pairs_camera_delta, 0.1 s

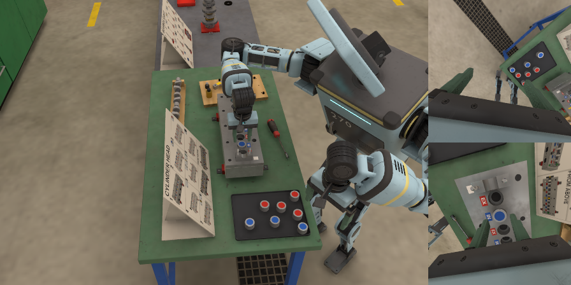R 110 -17 1505, 4 69 72, -100 8 -3, 45. L 306 185 1039, 4 69 72, -63 -55 55, 110. Base. Camera 1229, -4 -69 -72

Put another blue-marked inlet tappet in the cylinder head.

R: position x=-1 y=-15 z=-37 rotation rx=+0.0 ry=+0.3 rz=+0.4 | L: position x=+0 y=+0 z=+0 | base forward=+0 left=+0 turn_left=+0.0
